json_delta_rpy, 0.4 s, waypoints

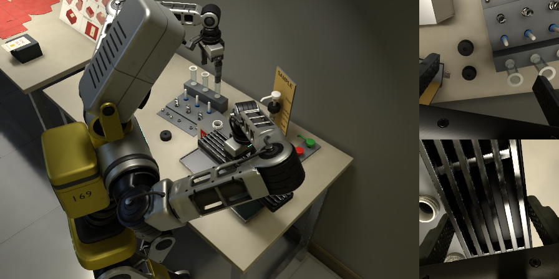R 379 -56 192, 0 0 -100, -96 -27 0, 83. L 450 340 258, 0 0 -100, 0 100 0, 110. Base. Camera -2 -694 1062, 28 64 -72, 92 -40 0

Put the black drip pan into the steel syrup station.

{"right": {"position": {"x": -46.6, "y": 47.0, "z": -101.3}, "rotation": {"roll": -0.1, "pitch": 0.0, "yaw": 1.4}, "grip": 0.70}, "left": {"position": {"x": -110.8, "y": 110.2, "z": -13.7}, "rotation": {"roll": 0.1, "pitch": 0.2, "yaw": 0.0}}, "base": {"forward": -0.1, "left": 0.0, "turn_left": 0.0}}
